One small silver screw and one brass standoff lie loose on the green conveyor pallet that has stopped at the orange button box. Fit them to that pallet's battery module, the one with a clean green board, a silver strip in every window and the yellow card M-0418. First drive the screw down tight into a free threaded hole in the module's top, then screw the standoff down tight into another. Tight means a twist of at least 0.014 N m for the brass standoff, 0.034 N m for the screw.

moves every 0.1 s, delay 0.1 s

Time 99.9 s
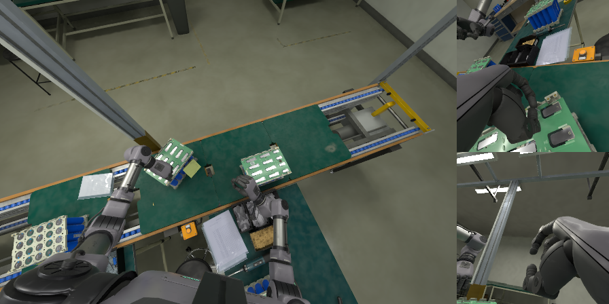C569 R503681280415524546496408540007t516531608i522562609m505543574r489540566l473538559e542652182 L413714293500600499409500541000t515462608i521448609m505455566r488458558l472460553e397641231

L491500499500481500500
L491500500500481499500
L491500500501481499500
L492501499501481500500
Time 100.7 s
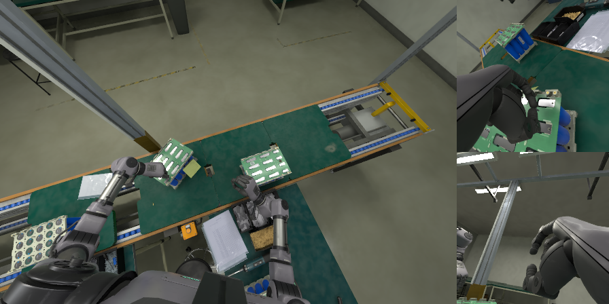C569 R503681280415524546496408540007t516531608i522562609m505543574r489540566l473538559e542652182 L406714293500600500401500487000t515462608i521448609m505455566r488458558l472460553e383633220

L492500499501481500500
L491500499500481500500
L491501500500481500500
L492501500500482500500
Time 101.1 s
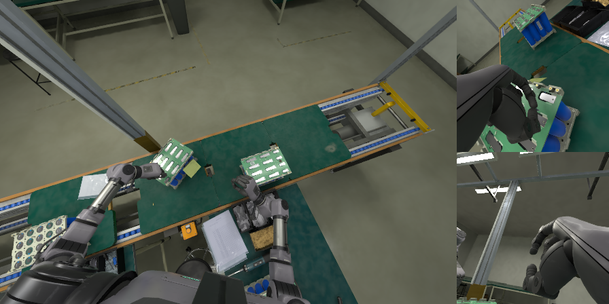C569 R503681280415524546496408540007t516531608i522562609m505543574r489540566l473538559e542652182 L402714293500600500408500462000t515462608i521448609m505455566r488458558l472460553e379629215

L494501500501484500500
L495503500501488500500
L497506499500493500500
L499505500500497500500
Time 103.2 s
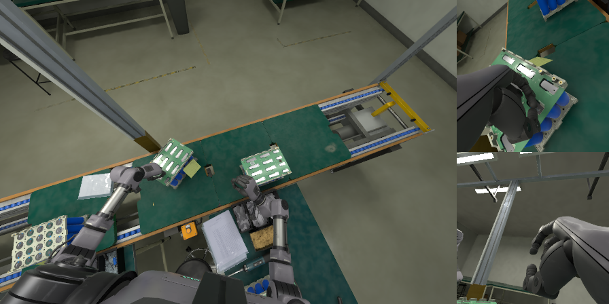C569 R503681280415524546496408540007t516531608i522562609m505543574r489540566l473538559e542652182 L399717293485599491422483440000t515462608i521448609m505455566r488458558l472460553e384633211

L501502500
hold
L501502499
hold
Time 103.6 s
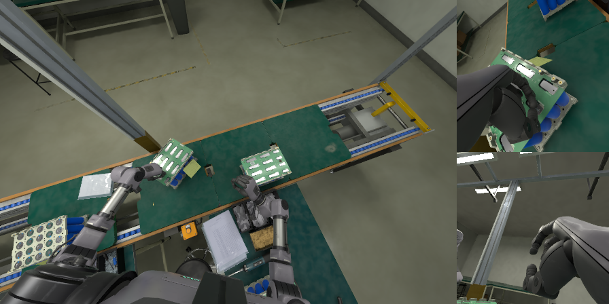C569 R503681280415524546496408540007t516531608i522562609m505543574r489540566l473538559e542652182 L399718293485599491422483440000t515462608i521448609m505455566r488458558l472460553e384634211

hold
hold
hold
L500500501
hold
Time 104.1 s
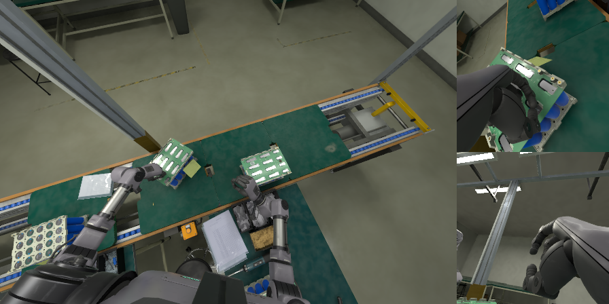C569 R503681280415524546496408540007t516531608i522562609m505543574r489540566l473538559e542652182 L399718293485599491422483440000t515462608i521448609m505455566r488458558l472460553e384634211

hold
L500501500
hold
hold
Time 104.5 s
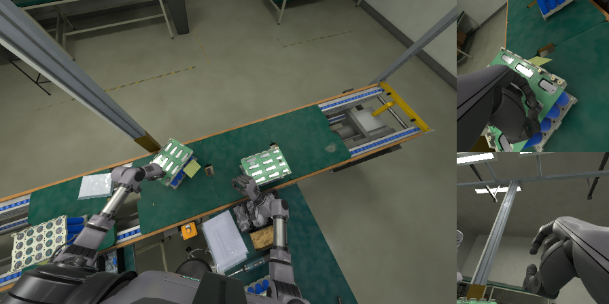C569 R503681280415524546496408540007t516531608i522562609m505543574r489540566l473538559e542652182 L399719293485599491422483440000t516462608i521448609m505455566r488458558l472460553e385634211

hold
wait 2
L500501500
hold
hold
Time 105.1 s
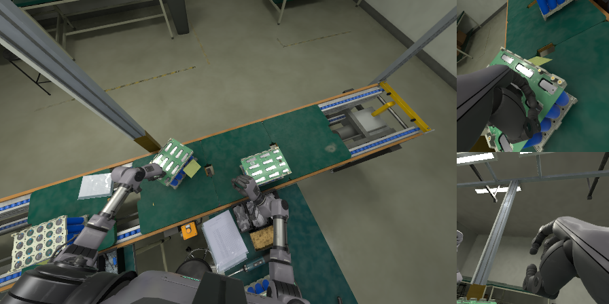C569 R503681280415524546496408540007t516531608i522562609m505543574r489540566l473538559e542652182 L399719293485599491422483440000t516462608i521448609m505455566r488458558l472460553e385634211

hold
hold
L501501500
hold
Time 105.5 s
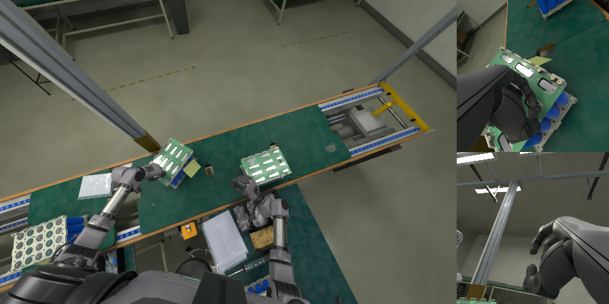C569 R503681280415524546496408540007t516531608i522562609m505543574r489540566l473538559e542652182 L399719293485599491422483440000t516462608i521448609m505455566r488458558l472460553e385634211

hold
hold
L501501500500508499500
L501501500500516499500
L501501500500521500500
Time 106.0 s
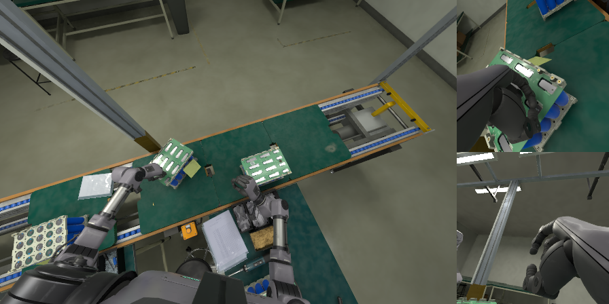C569 R503681280415524546496408540007t516531608i522562609m505543574r489540566l473538559e542652182 L399719293485599492419483443000t516462608i521448609m505455566r488458558l472460553e385634212

L501501499500521500500
L501501499500521500500
L501501499500521500500
L501501499500521500500
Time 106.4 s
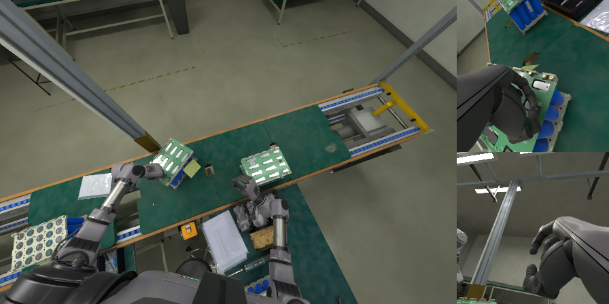C569 R503681280415524546496408540007t516531608i522562609m505543574r489540566l473538559e542652182 L399719293484599497406484469000t516462608i521448609m505455566r488458558l472460553e385635216

L501501499499521500500
L501501499499521500500t500497499i500502499r500501501
L501501499500521500500
L501501498500521500500
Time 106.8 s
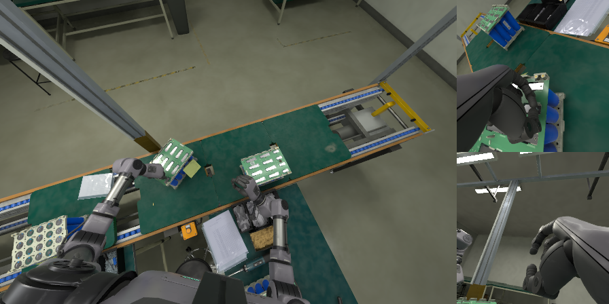C569 R503681280415524546496408540007t516531608i522562609m505543574r489540566l473538559e542652182 L400719293483599501401483497000t516462608i521448609m505455566r488458558l472460553e388636221

L500501498500520500500
L500501498499520500500
L500501498499521501500
L500501498500521501500t500497498
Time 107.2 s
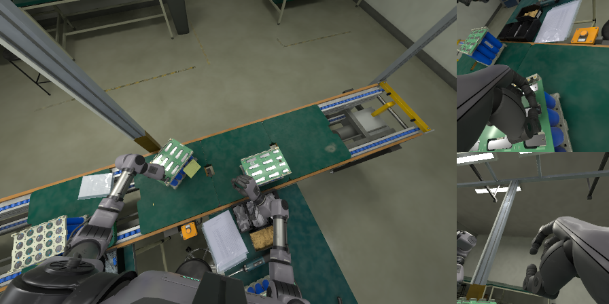C569 R503681280415524546496408540007t516531608i522562609m505543574r489540566l473538559e542652182 L400719293485599506405484526000t516462608i521448609m505455566r488459559l472460553e391638225

L499501498500521500500
L499501498500520500500
L499501499500520500500t500496498
L499501499500521501500
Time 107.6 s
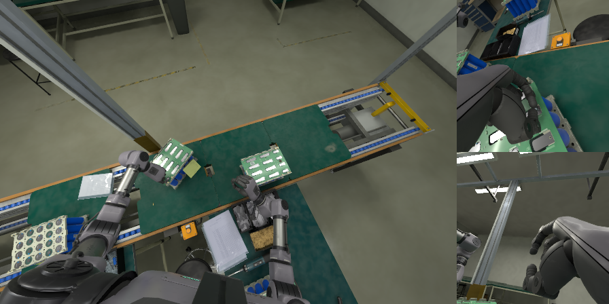C569 R503681280415524546496408540007t516531608i522562609m505543574r489540566l473538559e542652182 L400719292487599511416483552000t516463608i521448609m505455566r488459559l472460553e395640228

L499501499499521501500
L499501499499521500500
L499500500500519500500
L499500500500513500500
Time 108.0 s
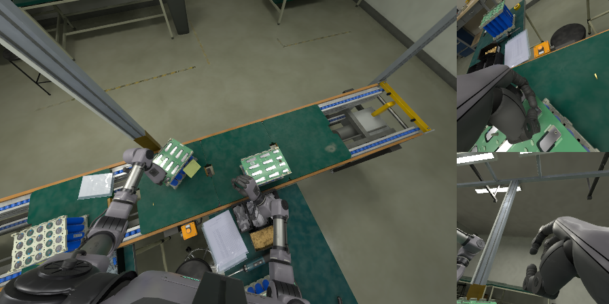C569 R503681280415524546496408540007t516531608i522562609m505543574r489540566l473538559e542652182 L400719292491599513435484574000t515462608i521448609m505455566r488459559l472460553e400642231

hold
L500499500t501498499m500501501
Li500502499m500501502r500500501l500501501
hold
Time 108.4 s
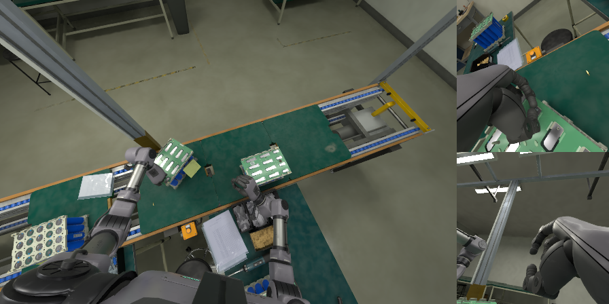C569 R503681280415524546496408540007t516531608i522562609m505543574r489540566l473538559e542652182 L400719292492599515444484581000t515462608i521448609m505456566r488459559l472460553e402643232

hold
L500499500
hold
L500498500
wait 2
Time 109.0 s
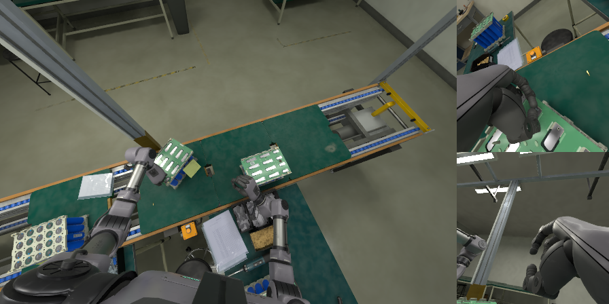C569 R503681280415524546496408540007t516531608i522562609m505543574r489540566l473538559e542652182 L400719292492599514444484581000t515462608i521448610m505456567r488459560l473461554e402643232

L500499501t501497498i500503498
Lt500497499i500502499
L500500500t500499500i500501500
Lt500501500i500499500
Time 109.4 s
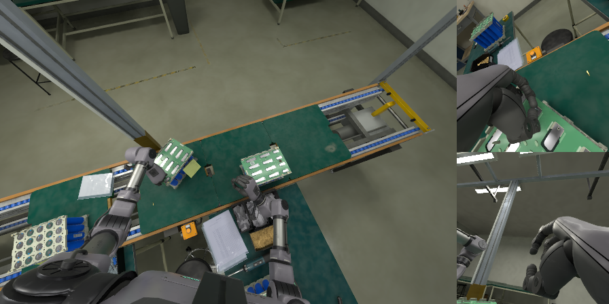C569 R503681280415524546496408540007t516531608i522562609m505543574r489540566l473538559e542652182 L400719292492599514444484581000t515462608i521448610m505456567r488459560l473461554e402643232

L500500500
Lt500502500i500498500
Lt500502500
Lt500504500i500495500m500500501r500500501l500500501
Li500495500m500500504r500501504l500501503
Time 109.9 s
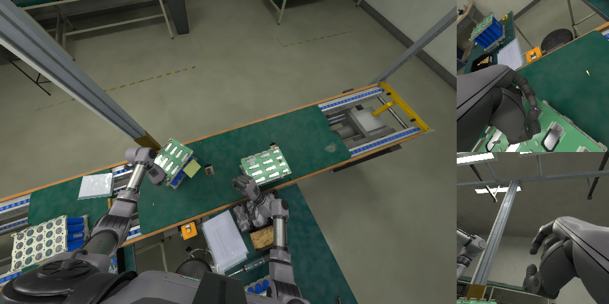C569 R503681280415524546496408540007t516531608i522562609m505543574r489540566l473538559e542652182 L400719292492599514444484581000t515464608i521446610m505456567r488459560l473461554e402643232

Lt500501500m500500505r500501505l500501504
Lm500500505
Lr500500502l500500502
L499500501496497498500r500500501
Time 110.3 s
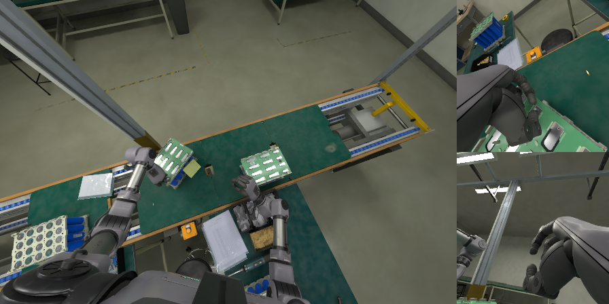C569 R503681280415524546496408540007t516531608i522562609m505543574r489540566l473538559e542652182 L400719292492599514444484581002t515466608i522441610m505457572r489460565l473462558e402643232

L499499501492494495500l500500501
L499499503491493494500r500500501
L499500502491491494500
L499500501494480496500
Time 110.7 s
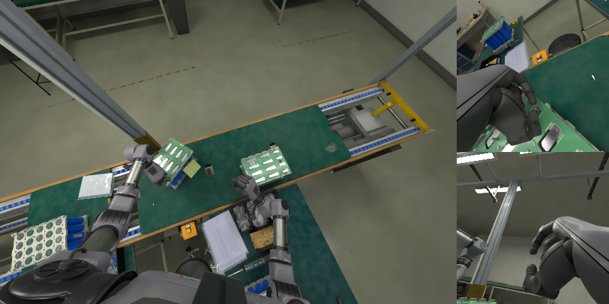C569 R503681280415524546496408540007t516531608i522562609m505543574r489540566l473538559e542652182 L400719292497600506438494578002t515466608i522441610m505456574r489460566l473462559e402642238

L498500501498468498500
L498500500500458500500
L499500501500451500500
L499500501500447499500
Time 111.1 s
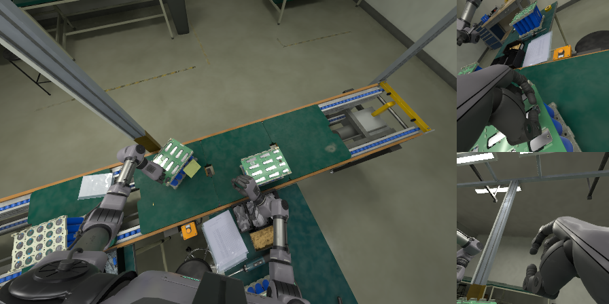C569 R503681280415524546496408540007t516531608i522562609m505543574r489540566l473538559e542652182 L400719293499600500412499548002t515466608i522441610m505456574r489460566l473462559e395638236

L498500500501445499500
L499500499501445500500
L499500499501445500500
L499500500501447499500
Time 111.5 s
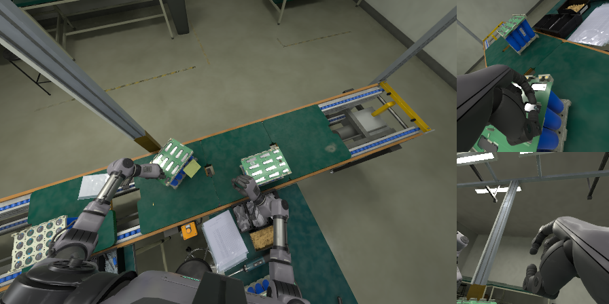C569 R503681280414524546496408540007t516531608i522562609m505543574r489540566l473538559e542652182 L399719293499600499403499475002t515466608i522441610m505456574r489460566l473462559e382632220

L499500499502449500500
L500500499502451500500
L502499499502453500500
L501498500502454500500
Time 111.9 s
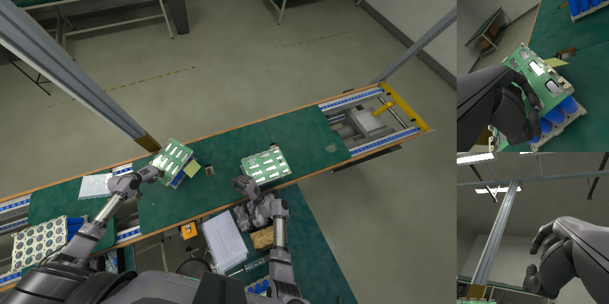C569 R503681280415524546496408540007t516531608i522562609m505543574r489540566l473538559e542652182 L398719293500600499444499417002t515466608i522441610m505456574r489460566l473462559e382631204

L501498499502456500500
L501499498501454501500
L501500498501451501500
L501500499501448501500
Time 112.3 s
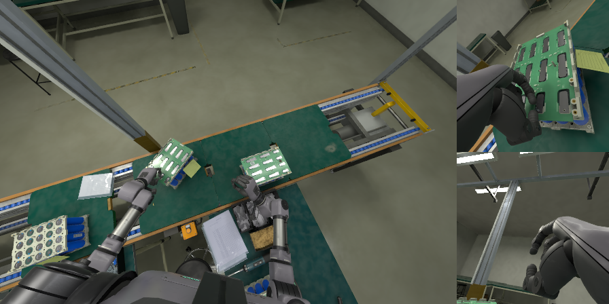C569 R503681280415524546496408540007t516531608i522562609m505543574r489540566l473538559e542652182 L398719292501600499505499400002t515466608i522441610m505456574r489460566l473462559e395638194

L501500499501446501500
L501499499500446501500
L501498500500445501500
L501499499500445502500
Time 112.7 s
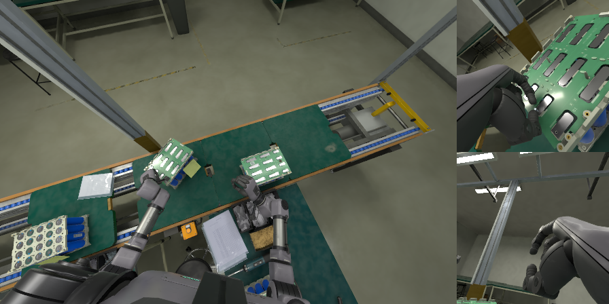C569 R503681280415524546496408540007t516531608i522562609m505543574r489540566l473538559e542652182 L398719292501600500571499429002t515466608i522441610m505456574r489460566l473462559e411646196

L502499499500446502500
L503499499500445501500
L502499500500446501500
L502499500499446500500
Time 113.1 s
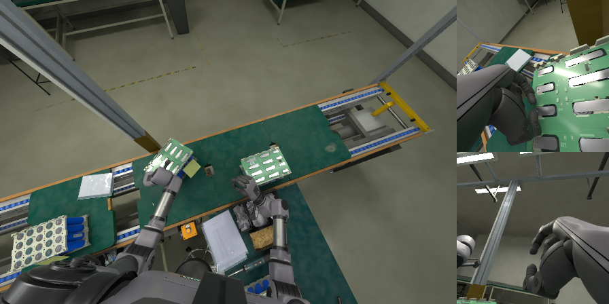C569 R503681280415524546496408540007t516531608i522562609m505543574r489540566l473538559e542652182 L398719291501600501600499499002t515466608i522441610m505456574r489460566l473462559e424651210

L502499500499447500500
L501498500499447500500
L501498500499451500500
L501499501499460500500
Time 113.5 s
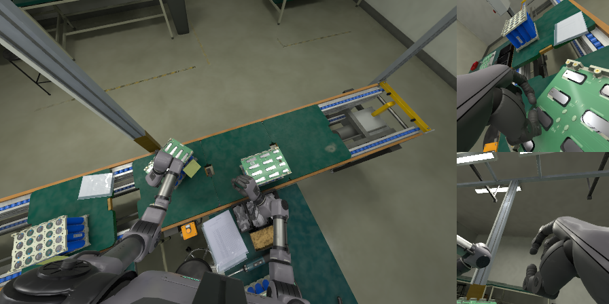C569 R503681280415524546496408540007t516531608i522562609m505543574r489540566l473538559e542652182 L399719291500600501574499567002t515466608i522441610m505456574r489460566l473462559e425651229

L501499500499477500500
L501499500499491500500
hold
hold
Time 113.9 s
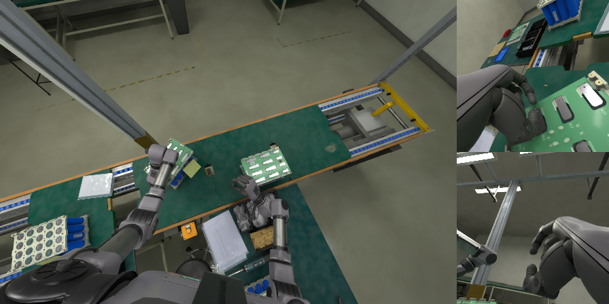C569 R503681280415524546496408540007t516531608i522562609m505543574r489540566l473538559e542652182 L400719291500600500544500590002t515466608i522441610m505456574r489460566l473462559e422649237

Lt500499500i500502499
L500500499t500495500i499506499
hold
Lt500496500i499505500
Lt501501500
